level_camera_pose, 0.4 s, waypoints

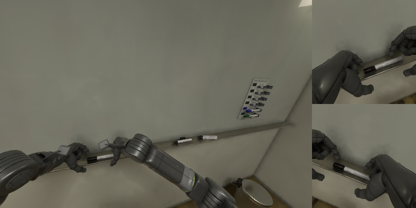R -167 403 364, -45 89 3, -31 -19 93, 37, tips 15 11 124, 15 82 125, 6 43 71, -10 41 63, -22 40 56. L -269 403 331, 35 89 29, 31 19 -93, 38, tips 15 -10 124, 15 -83 126, 6 -43 72, -10 -40 64, -22 -40 57. Base. Head -17 6. Camera 1232, 3 35 94, 100 -8 0
R458601341455589503469481593037t500500500i500500500m500500500r500500500l500500500 L433601333535589529531519407038t500500500i500500500m500500500r500500500l500500500 B500500500 E500500

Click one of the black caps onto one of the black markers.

R472602341466594508469480593040t500497500i500502500m499501503r500500503l500500503 L429602328523593527531520407039t500501500i500499500m500500502r500500502
